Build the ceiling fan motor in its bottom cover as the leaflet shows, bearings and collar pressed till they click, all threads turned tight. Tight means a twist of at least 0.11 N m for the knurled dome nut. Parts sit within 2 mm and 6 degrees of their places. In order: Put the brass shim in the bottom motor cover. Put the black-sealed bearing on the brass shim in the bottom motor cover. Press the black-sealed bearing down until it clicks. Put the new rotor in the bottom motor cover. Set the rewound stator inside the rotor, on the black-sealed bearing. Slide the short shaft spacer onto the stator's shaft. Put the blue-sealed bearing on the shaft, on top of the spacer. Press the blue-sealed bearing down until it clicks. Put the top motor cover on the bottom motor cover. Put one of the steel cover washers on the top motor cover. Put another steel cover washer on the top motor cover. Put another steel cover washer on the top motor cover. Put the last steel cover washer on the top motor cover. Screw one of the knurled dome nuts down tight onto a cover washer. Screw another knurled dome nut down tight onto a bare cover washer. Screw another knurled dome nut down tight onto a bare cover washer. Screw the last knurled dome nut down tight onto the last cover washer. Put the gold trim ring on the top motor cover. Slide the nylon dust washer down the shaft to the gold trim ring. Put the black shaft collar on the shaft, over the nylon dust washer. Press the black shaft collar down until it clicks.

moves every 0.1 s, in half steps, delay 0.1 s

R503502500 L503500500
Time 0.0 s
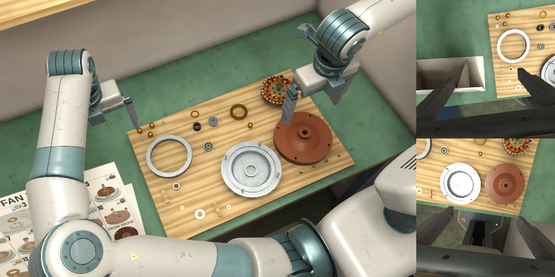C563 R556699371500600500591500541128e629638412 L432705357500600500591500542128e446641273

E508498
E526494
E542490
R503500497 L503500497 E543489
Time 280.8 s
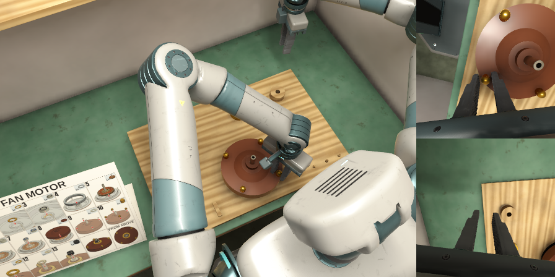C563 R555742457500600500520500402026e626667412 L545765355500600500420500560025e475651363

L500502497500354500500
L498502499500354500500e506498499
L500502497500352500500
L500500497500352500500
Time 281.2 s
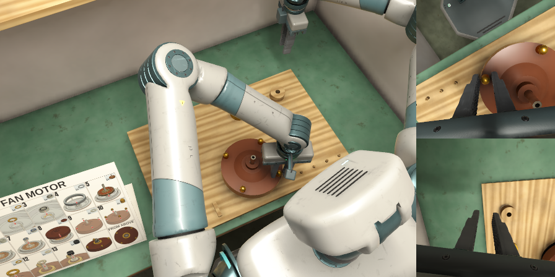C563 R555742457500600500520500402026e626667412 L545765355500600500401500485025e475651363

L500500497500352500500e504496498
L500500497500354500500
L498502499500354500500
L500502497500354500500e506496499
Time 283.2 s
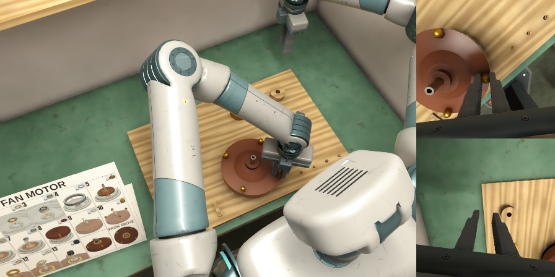C563 R555742457500600500520500402026e626667412 L545765355500600500595500468016e476649363

L500502497500654500500e497504500
L500502497500654500500
L500502497500654500500
L500502497500654500500e497504500
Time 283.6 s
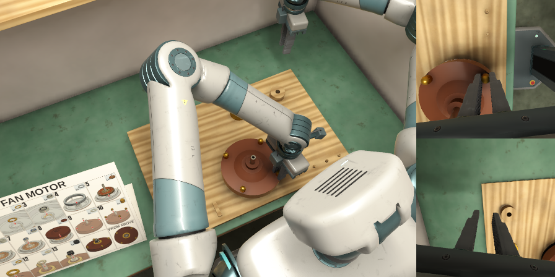C563 R555742457500600500520500402026e626667412 L545765355500600500541500409016e476650363

L500502497500654500500
L500502497500654500500
L500502497500654500500e497504500
L499502494500654500500
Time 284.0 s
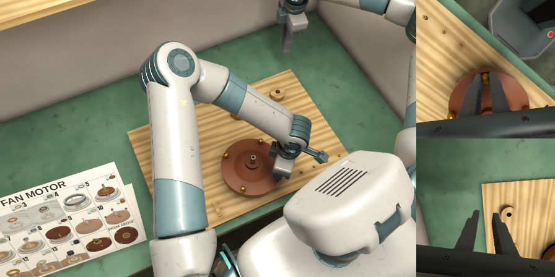C563 R555742457500600500520500402026e626667412 L545765355500600500469500405016e476650363

L499502494499654502500
L499502494499656502500e499504502
L499502494499656502500
L499502494499654502500
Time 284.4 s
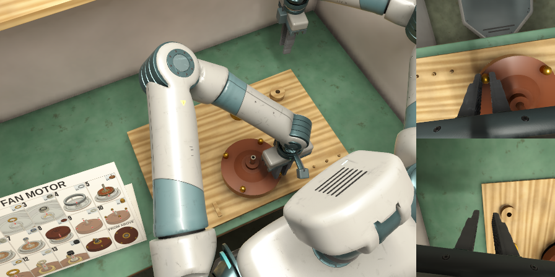C563 R555742458500600500520500402026e626667412 L545765355500600500405500469016e475651363

L499502494499654502500e499504502
L499502494497654500500
L498502496497654500500e497502500
L498502496499654502500
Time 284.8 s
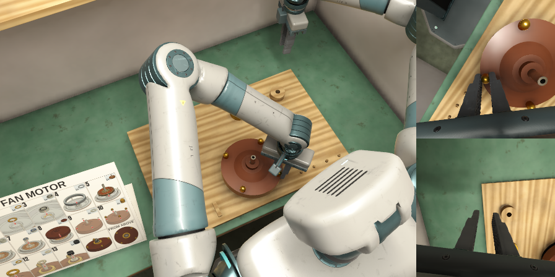C563 R555742458500600500520500402026e626667412 L545765355500600500413500550016e475651363

L498502496500654500500
L498502496500646500500e497502500
L498502496500608500500
L498502496500564500500
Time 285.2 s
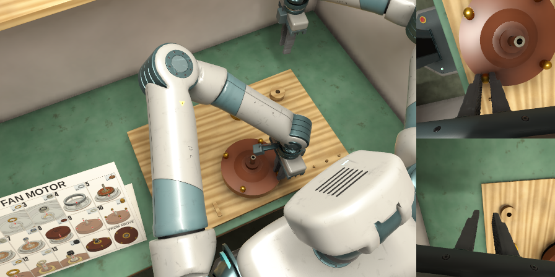C563 R555742457500600500520500402026e626667412 L545765355500600500477500597016e475652363

hold
hold
hold
hold
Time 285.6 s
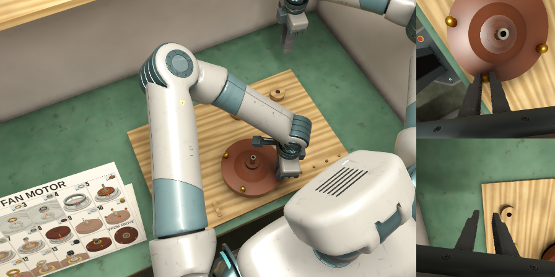C563 R555742457500600500520500402026e626667412 L545765355500600500496500600016e475652363

L498502496500452500510
L498502496500406500509e500500500
L498502496500366500500
L498500499500352500500e501494498
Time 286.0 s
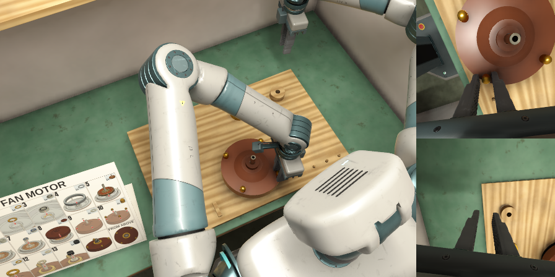C563 R555742457500600500520500402026e626667412 L545765355500600500469500595025e475652364

L500500497500348500500
L500500497500346500500
L500500497500346500500e500498500
L500502497500346500500
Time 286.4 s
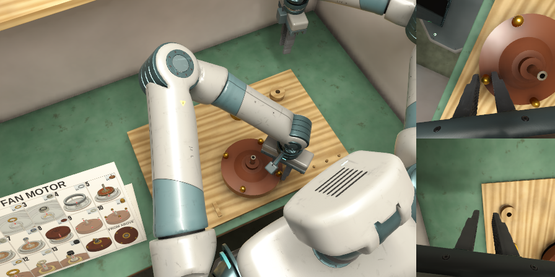C563 R555742457500600500520500402026e626667412 L545765355500600500414500551025e475651363

L498502499500346500500
L500502497502346501500e503496500
L498500499502346501500
L500500497502346501500
